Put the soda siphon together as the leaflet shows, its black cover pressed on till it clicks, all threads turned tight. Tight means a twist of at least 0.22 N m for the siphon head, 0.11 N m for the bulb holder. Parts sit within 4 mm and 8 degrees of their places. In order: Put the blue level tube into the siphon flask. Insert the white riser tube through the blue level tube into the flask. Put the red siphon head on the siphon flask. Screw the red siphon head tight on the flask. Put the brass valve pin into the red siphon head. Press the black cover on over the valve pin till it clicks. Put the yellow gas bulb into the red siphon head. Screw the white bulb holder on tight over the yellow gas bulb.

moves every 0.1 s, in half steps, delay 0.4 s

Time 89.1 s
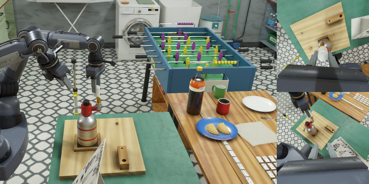C527 R437639528531587539578500437030e349611479 L458675592500600500471500404034e379616606

L497516501e502502501
hold
L497498501
hold
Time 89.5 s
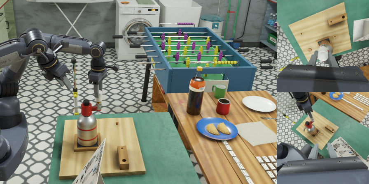C527 R437639528531587539578500437030e349612479 L459682593500600500473500404034e381618603

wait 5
L497500501
L496502501
L496504501
L497506501
L497510501
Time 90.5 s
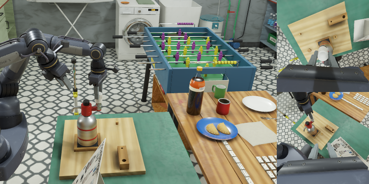C527 R437639528531587539578500437030e349612479 L459683593500600500473500404034e381618603

L497512501
L497508501
hold
hold
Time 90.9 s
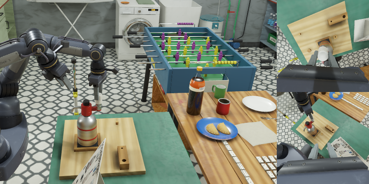C527 R437639528531587539578500437030e349612479 L459685593500600500473500404034e381618603

L497504501500520500500
L497504503500544500500
L497504503500572500500
L497504503500594500500
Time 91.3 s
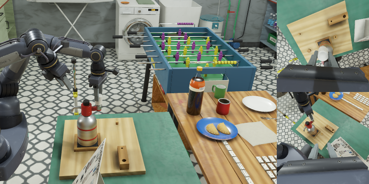C527 R437639528531587539578500437030e349612479 L459686593500600500473500404034e382618603

L497504503500606500500
L497504503500606500500
L497504503500606500500
L497504501500606500500
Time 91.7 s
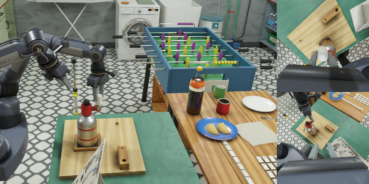C527 R437639528531587539578500437030e349612479 L459686593500600500438500421034e382618605

L499504502500608500500
L499504502500606500500
L499504502500606500500
L499504502500608500500
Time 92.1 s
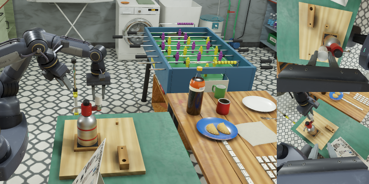C527 R437639528531587539578500437030e349612479 L459686593500600500401500488034e383618610

L499504502500604500500
L497504501500606500500
L497504501500606500500
L497504501500606500500
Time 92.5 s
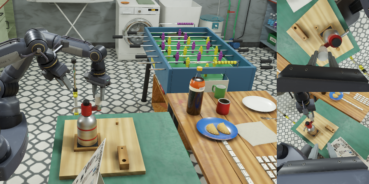C527 R437639528531587539578500437030e349612479 L459686593500600500422500562034e385619615

L497504501500606500500
L497504501500606500500
L498504499500606500500
L498504499500608500500
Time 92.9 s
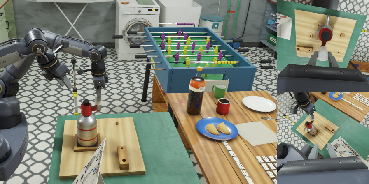C527 R437639528531587539578500437030e349612479 L459686593500600500488500599034e386620619

L497504501500608500500
L497504501500608500500
L497504501500606500500
L496504501500606500500
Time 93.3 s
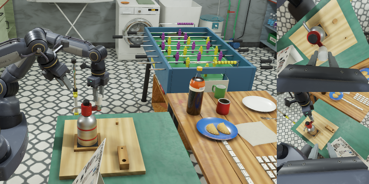C527 R437639529531587539578500437030e349612479 L459686593500600500562500579034e387621623

L496504501500606500500
L496504501500606500500
L496504501500608500500
L496504501500606500500
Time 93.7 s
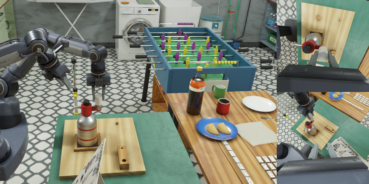C527 R437639528531587539578500437030e349612479 L459686593500600500599500511034e389623627

L496504501500608500500
L496504501500604500500
L497504501500606500500
L497504503500604500500
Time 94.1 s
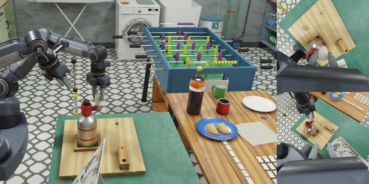C527 R437639529531587539578500437030e349612479 L459686593500600500578500438034e390625631

L497504503500588500500
L497504503500572500500
L497504501500540500500
hold
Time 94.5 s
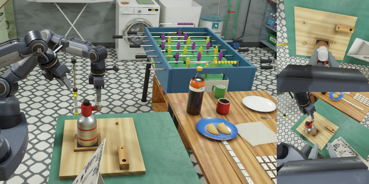C527 R437639529531587539578500437030e349612479 L459686593500600500513500401034e392628634

hold
L497504501500502500514
hold
hold
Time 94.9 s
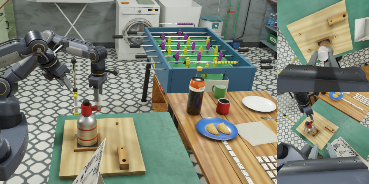C527 R437639529531587539578500437030e349612479 L459686593500600500471500404034e393629636

hold
hold
hold
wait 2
L497498503
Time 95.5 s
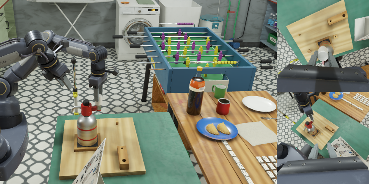C527 R437639529531587539578500437030e349612479 L459686593500600500470500405034e394630636

hold
L497498501501494498500
L498498499501466498500e502500501
L498498499500436500500
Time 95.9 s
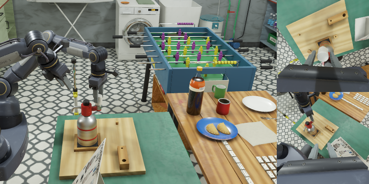C527 R437639529531587539578500437030e349612479 L459687593500600500470500405048e394630636

L496500499500410500500
L498498499500396500500
L498498499500390500500
L498498499500392500500
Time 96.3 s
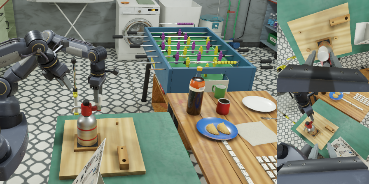C527 R437639529531587539578500437030e349612479 L459687593500600500487500401048e393629636

L497498501501390498500
L497498501501390498500
L498498499498390499500
L500500500498390499500
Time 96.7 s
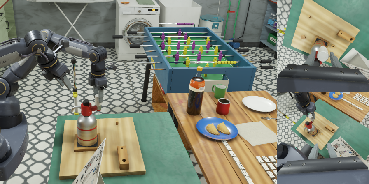C527 R437639528531587539578500437030e349612479 L459687593500600500560501420048e392627633

L499500502500392500500
L497498501500390500500
L497498501500390500500
L497498501500388500500
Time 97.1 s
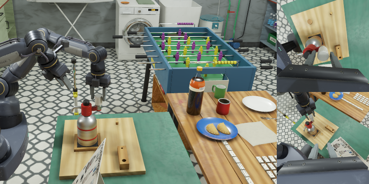C527 R437639528531587539578500437030e349612479 L459687592500600500599500489048e390624630

L499498502500390500500
L499498502501390498500
L497500501501392498500
L497498503500392500500
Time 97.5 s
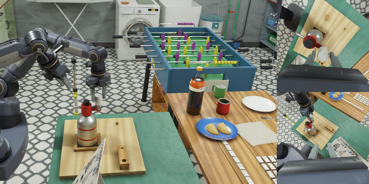C527 R437639529531587539578500437030e349612479 L459687593500600500575500566048e388622625

L497498503498390499500
L497500501498390499500
L497500501500388500500
L497498501500390500500
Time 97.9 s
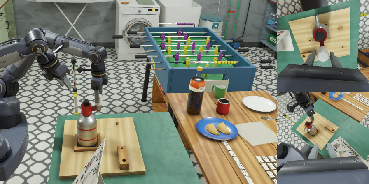C527 R437639528531587539578500437030e349612479 L459687593500600501503499600048e386620621

L496498501500392500500
L496498501500392500500
L497500501501388498500
L497500503501390498500
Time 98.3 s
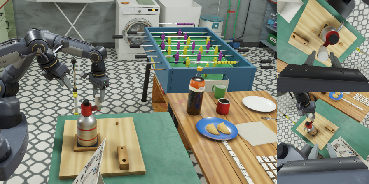C527 R437639528531587539578500437030e349612479 L459687593500600500428500569048e385619616

L495498503500392500500
L496498501498390499500
L498498499501388498500
L497498501501392498500
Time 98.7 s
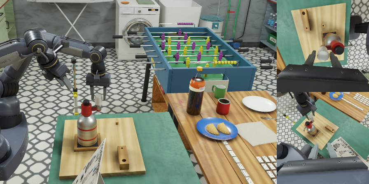C527 R437639528531587539578500437030e349612479 L459687593500600501400500495048e384618611

L497498501500408500500
L497500501500430500500
L497500501500462500500
L496498501500488500500
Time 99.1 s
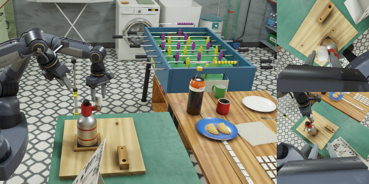C527 R437639528531587539578500437030e349611479 L459687593500600501436501423048e382618606

L497498501
hold
L497498501500500500460
L497498501498500499460
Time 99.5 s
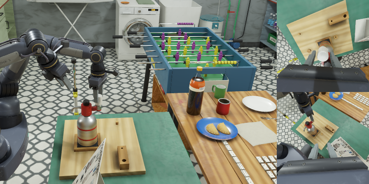C527 R437639528531587539578500437030e349611479 L459687593500600500474500403048e382618602

L497498501498500499460
L497500503500500500460
L497500501501502498490
L497500501501502498490
L497500501500506500490
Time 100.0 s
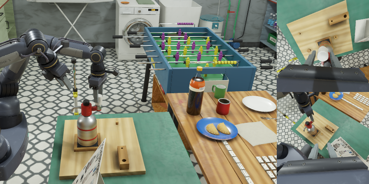C527 R437639528531587539578500437030e349612479 L459687593500600500474500403044e382618602

L497500501502532501500
L497500503502564501500
L497500503500588500500
L497500503500604500500
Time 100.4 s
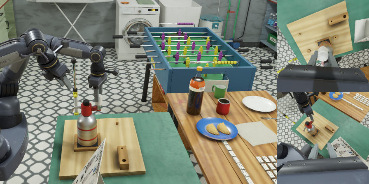C527 R437639528531587539578500437030e349611479 L459687593500600500474500404035e381618602

L497500501502610501500
L497500501502610501500
L499500502500612500500
L499500502500608500500
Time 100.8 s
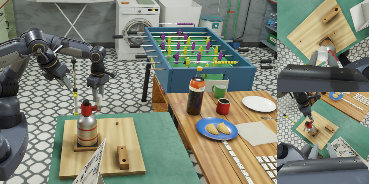C527 R437639528531587539578500437030e349612479 L459687593500600500437500422035e382618605

L497500501501610498500
L497500501500610500500
L499500502500612500500
L497500501500612500500
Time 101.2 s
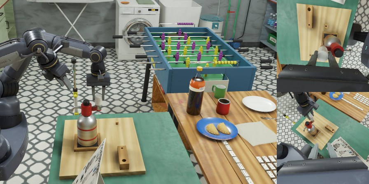C527 R437639528531587539578500437030e349612479 L459687593500600500400500494035e383618611

L497500501500610500500
L497500501500610500500
L498500499500608500500
L498500499500612500500
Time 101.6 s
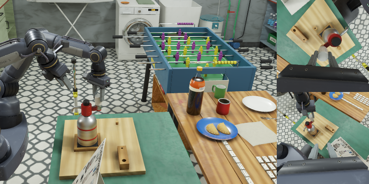C527 R437639528531587539578500437030e349612479 L459687593500600500428500569035e385619616

L497500501500610500500
L497500501500610500500
L497500501500610500500
L496500501500610500500
